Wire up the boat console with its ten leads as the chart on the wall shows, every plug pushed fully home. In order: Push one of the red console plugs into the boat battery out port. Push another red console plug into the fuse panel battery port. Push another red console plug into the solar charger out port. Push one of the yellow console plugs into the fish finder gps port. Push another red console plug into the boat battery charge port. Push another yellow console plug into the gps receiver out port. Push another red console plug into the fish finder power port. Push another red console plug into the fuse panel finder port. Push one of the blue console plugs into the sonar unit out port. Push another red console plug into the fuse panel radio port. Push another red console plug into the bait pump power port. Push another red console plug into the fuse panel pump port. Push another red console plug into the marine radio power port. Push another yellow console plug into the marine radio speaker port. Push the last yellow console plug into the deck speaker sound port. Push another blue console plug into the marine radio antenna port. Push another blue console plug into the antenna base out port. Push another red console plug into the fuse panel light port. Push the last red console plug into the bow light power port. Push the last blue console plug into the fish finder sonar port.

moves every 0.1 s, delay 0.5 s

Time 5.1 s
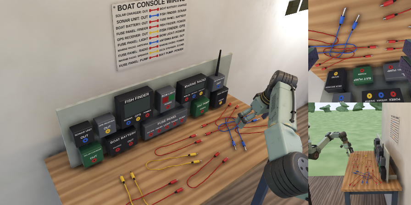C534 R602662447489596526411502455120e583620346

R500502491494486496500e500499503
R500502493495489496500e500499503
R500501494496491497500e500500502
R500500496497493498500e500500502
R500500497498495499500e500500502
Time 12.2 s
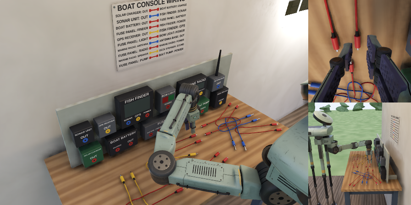C534 R547697480515597516460491591023e507665390

R502517500
R500514500
R500512500
R500508500
R500504500
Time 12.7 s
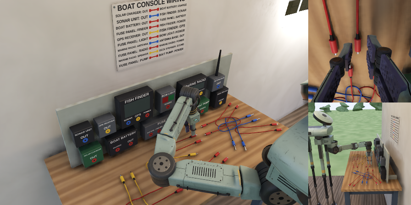C534 R547702481515597517457491590023e507667389

hold
hold
R500501500500500500477
hold
hold
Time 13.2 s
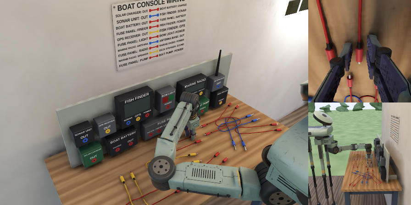C534 R548708481515597517456491589023e507670388

hold
hold
hold
hold
hold
R499497499
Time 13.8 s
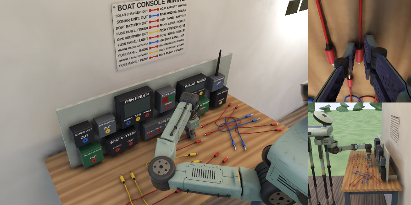C534 R548708481515597517456491589012e507670388

R497490498
R493480497500498500500
R489471494499494500500
R483465489499489499500e497481490
R476461485499483499500e496476482
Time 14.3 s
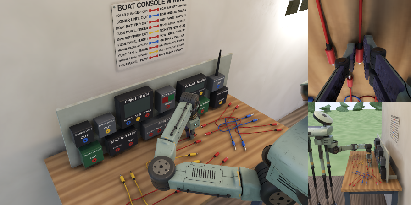C534 R548708480515597517456491589011e507670388

R468463480499475499500e496477475
R462469476499469499500e497480470
R457479473499465498500e498487464
R454490471499463498500
R453498469499462498500
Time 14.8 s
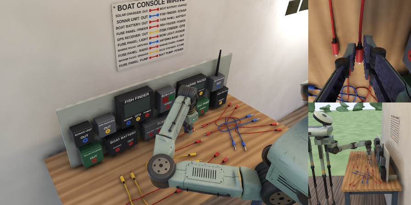C534 R543696478514597518448492585011e506664386

R452503468499461499500e502498464
R452508469499461499500e504498465
R453516470500462498500e505503468
R456524473500465498500
R461528476500469499500
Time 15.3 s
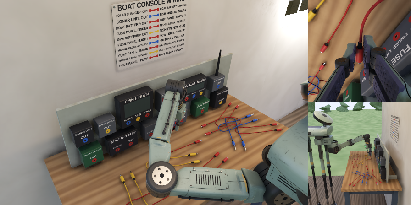C534 R519682463504597522406496535011e504656364

R465528483500473500500
R470523494501480500500
R477515504501488500500
R485507510
R492502510
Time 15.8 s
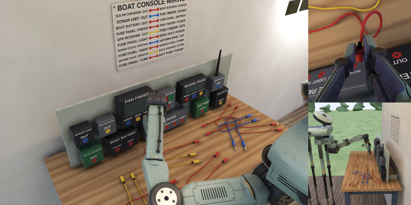C534 R496689448493598520404499472011e506658350

hold
hold
hold
hold
hold
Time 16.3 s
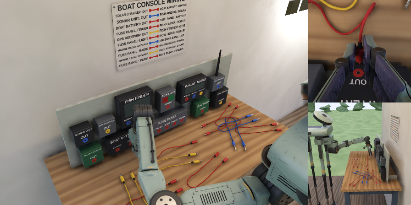C534 R481699446488598518418501443011e506663350

R501500501
hold
hold
hold
hold
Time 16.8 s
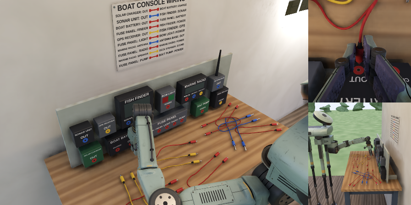C534 R480699447488598518418500443011e506663350

hold
R496501505e499496504
R493501510
R494500509
R496500505
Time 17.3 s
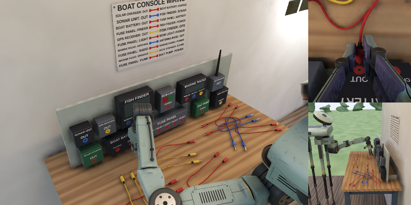C534 R480699447488598518418500443011e506663351

R496499505
R496500505
R497500505
R496500506
R495501507
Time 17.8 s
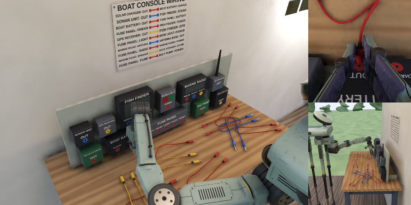C534 R478699450488598518418501443011e506662354

R495501508
hold
hold
R499501501501500501500
R501501498
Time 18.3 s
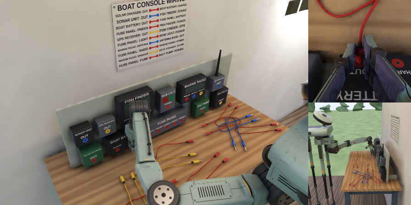C534 R477699452489598517418500443011e505662356

hold
R502500498
hold
hold
R501500498499500500511
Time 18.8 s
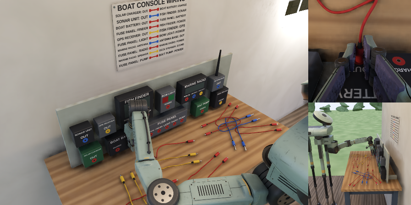C534 R476699453488598517418500443011e505661357

hold
hold
hold
hold
hold
R503498496
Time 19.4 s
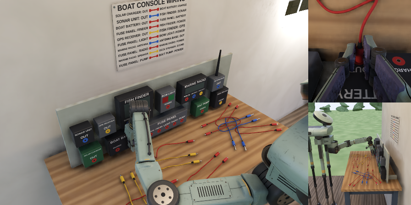C534 R477699452487598518418500443015e505662356

R508494489
R512485483e503492482
R515475478
R520470473500505499500
R527470468500511499500
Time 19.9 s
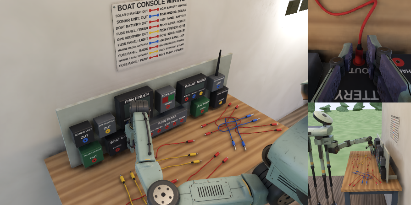C534 R477699452487598517418500443023e505662356

R534475477499521500500e507493478
R540482499499533501500e503485493
R543490518499540501500e498483510
R543496528499542501500e494491521
R541499531499542501500e491500530
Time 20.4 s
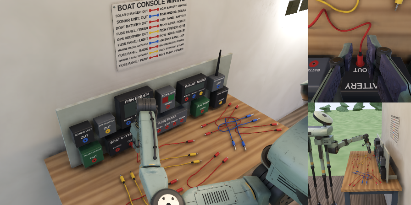C534 R487686438488597519414500449023e508658343

R541501531500542501500e491505535
R541504532501542501500e493506537
R541505532501542501500
R541507531501541501500
R540513531502541501500e498511543
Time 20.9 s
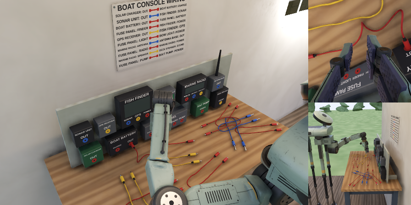C534 R510681446500598521402496518023e507653349

R534521527502536501500e499514536
R527528521502528501500e502516527
R519528515501520500500
R512521510501513500500
R506512506501507500500
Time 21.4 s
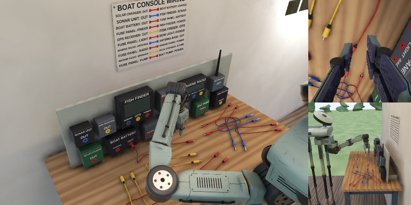C534 R532685463514598517444493583023e504657371

R503505502
hold
hold
hold
R500505500500501500500
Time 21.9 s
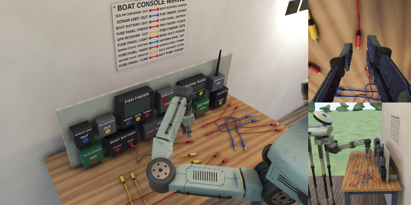C534 R542697471518597513476492597023e505664381

R500511500
R501516501500502500500
R501518501500502500500
R500517501
R500515500500501500500
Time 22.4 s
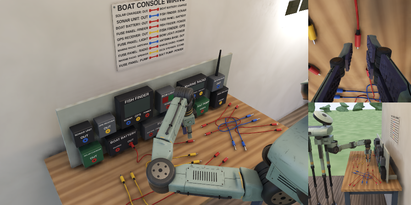C534 R542697471518597513476491597023e505664381

R500512500e500503498
R500509500
hold
hold
R500502500500500500477
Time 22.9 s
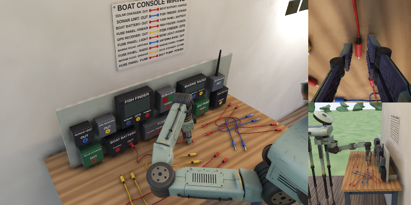C534 R542706471519597512479492597023e506670380

hold
hold
hold
hold
hold
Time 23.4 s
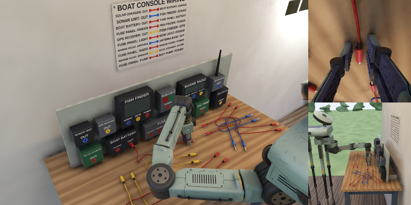C534 R542708471519597512480492598021e506670380

R500501499
hold
R500500499
R498493499
R494483498500498500500
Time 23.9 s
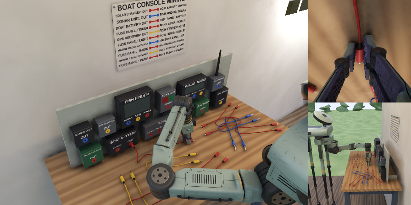C534 R542708472519597513480491598012e506671380

R489472497500491500500
R485466495499481500500
R481469492499470499500e498478487
R478476490499463499500e498480480
R477485489499459498500e499486478
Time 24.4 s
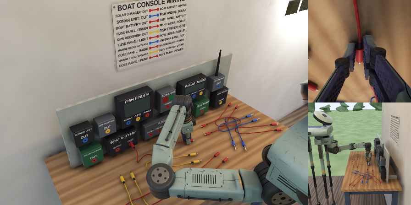C534 R541705471519597513479491597011e505669379

R476492490498457498500e499489481
R476497490498457498500e500492481
R476501489499456499500e500492482
R477504489500457499500e501494482
R477507490500458498500e501496484
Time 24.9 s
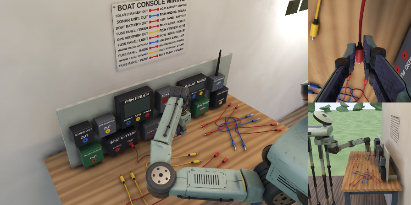C534 R532691467512597519435493575011e504661373

R477512490500458498500e501500488
R477514491500460499500e501499492
R477515496501465499500e500501497
R477513504501474499500e500502503
R482510510500485500500
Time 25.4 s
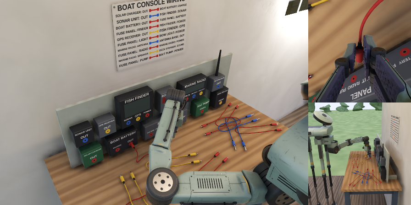C534 R517692461497598521400498495011e505656362

R489505512
R495500508
hold
hold
hold
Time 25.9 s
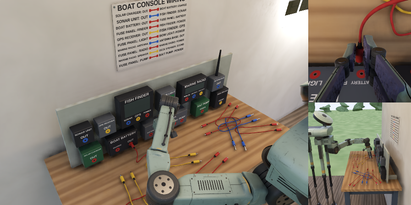C534 R506699461488598518418500443011e505657362

R497501506500499500500
R493501511500498500500
R494501510500498500500
R496500506
R497499504501500500500
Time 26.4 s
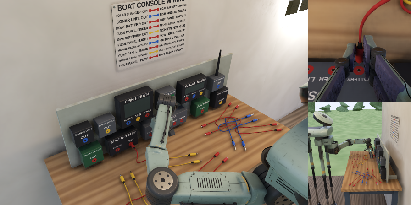C534 R504699463487598518418500443011e504656364

R497499505
R496500506
R496500506
R495500507
R495500508
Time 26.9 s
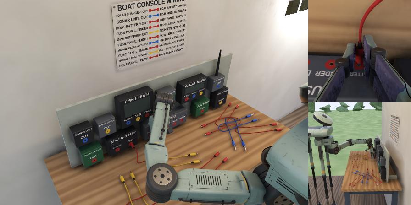C534 R502700467487598517419500441011e504657368

hold
hold
R499501501
R501501499
R501500498
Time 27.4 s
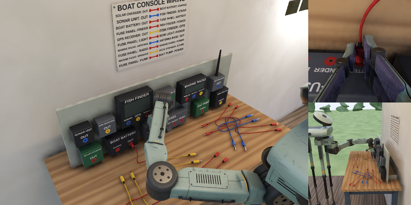C534 R500699469488598516419500441011e504657370

hold
hold
R501500499500500500511
hold
hold
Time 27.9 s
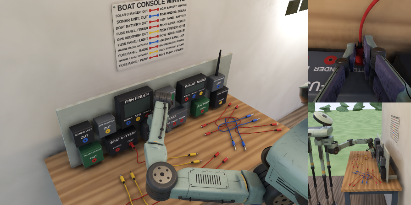C534 R500699469487598518419500441011e504657369

hold
hold
hold
R503498495
R508494488e501493490
R513485482
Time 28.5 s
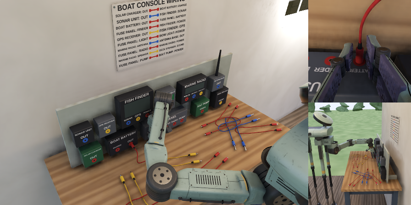C534 R501699469487597518419500441022e504657369

R515474478
R519468472499504500500
R524468462499511500500
R522477457499521500500e506499461
R515489456498533501500e508508459
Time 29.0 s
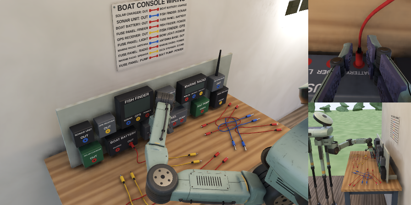C534 R504696464487597518419500441022e505655365

R508497457498541501500e509519461
R504501460499544501500e513512459
R502502462499544502500e515506460
R502503462499544502500e515508465
R502504462500544502500e517507467
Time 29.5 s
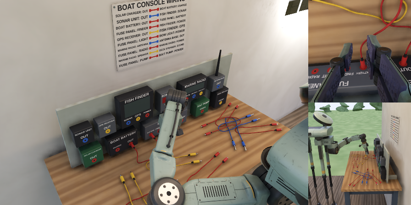C534 R514683444491597521405498468022e507653347

R502507462500544502500e520501464
R502514466500539501500e517508472
R501522472500534501500e515510477
R500527481500524501500e513506481
R500524489500514500500e508509490
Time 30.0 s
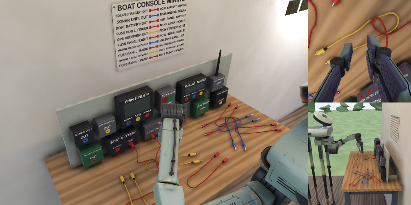C534 R516684422505597522413493549022e515659325

R500514495500506500500e503509497
R499507498e501503500
R499502500500501500500
hold
hold
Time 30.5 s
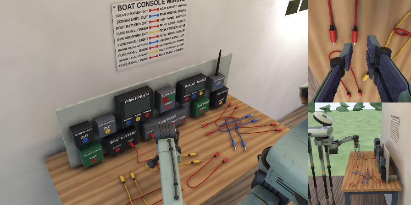C534 R516695409514597518450491586022e523663314

R501504500
R502510501
R502516501500501500500
R502518501
R501517500
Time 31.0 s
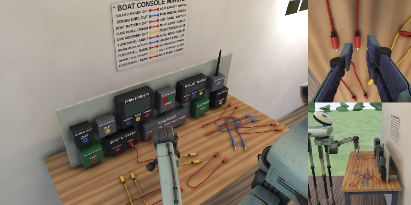C534 R516697409514597517452491587022e523665314

R500516500
R500512500e502504498
R501508500e501501499
R500503500
R500502500
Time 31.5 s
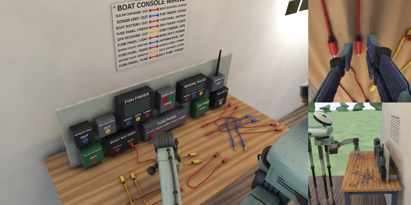C534 R517704409515597517453492588022e524669313

hold
hold
R500502500500500500490
R500502500500500500490
R500502500500500500490
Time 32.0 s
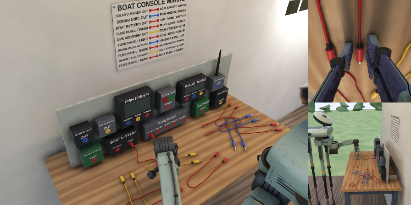C534 R517708409514597517453491588022e525671313

R501502500500500500480
R501502499
hold
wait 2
R499497500
R497489500
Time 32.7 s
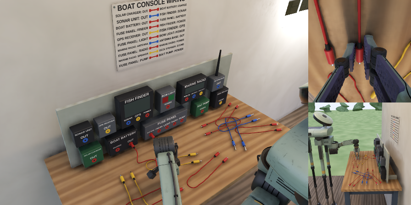C534 R517708409514597518453491588012e525671313

R492478501500498500500
R484468501500493500500e495477505
R474461502499485499500
R464458503499476499500
R455464504499468499500e494470510
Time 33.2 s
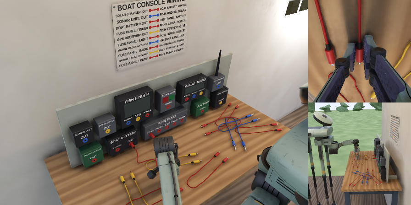C534 R516708409514597517453491588011e524670313

R448476504499463499500e495473510
R441486504499459499500e494479512
R439495504500457499500e493484514
R439504504500456499500e491489517
R440512504500457499500e491494517
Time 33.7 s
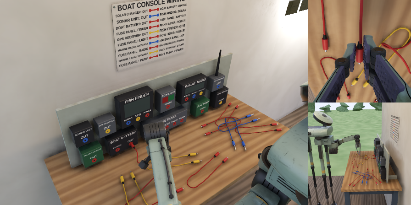C534 R505690410511597519434493575011e521659316

R442521504500458499500e489499520
R446530504501461499500e488505521
R453531506501468500500
R461526510500476501500
R472518514500485501500
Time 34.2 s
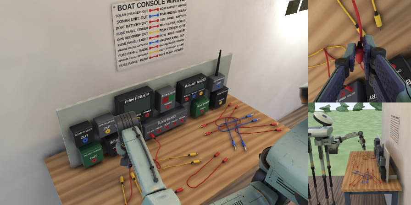C534 R471684413498598522400498502011e516648326

R482510515
R490505511
hold
R500501501
hold
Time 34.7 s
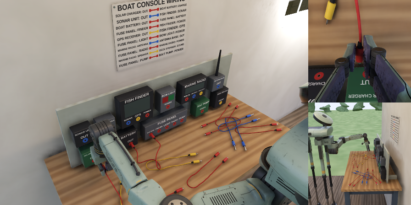C534 R447697416489598518415501448011e511651337

hold
R497500506
R493500511
R494500510
R496500506
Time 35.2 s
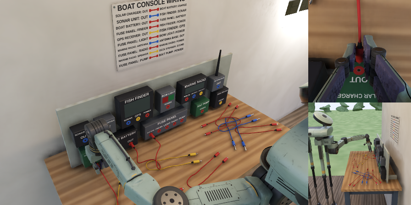C534 R442699421488598518418500443011e509652343

R496500504
R497500505
R497500506
R496501507e499496507
R495501507
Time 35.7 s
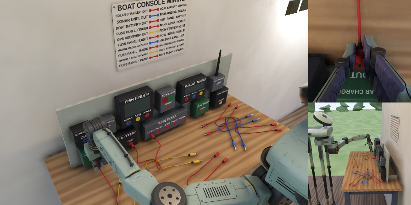C534 R440699425488598518418500443011e507652348

R495501508
R495501508
hold
R499501502
R501501499
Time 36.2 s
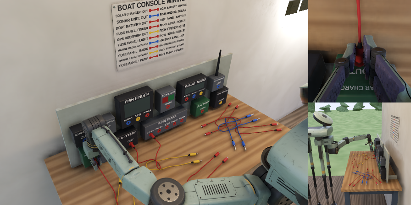C534 R439699426488598517418500443011e507651351

R502501498
hold
hold
R501500499499500499511
hold
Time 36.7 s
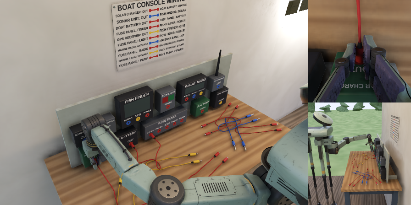C534 R438699427488598517418500443011e507651350

hold
hold
hold
hold
R501500500
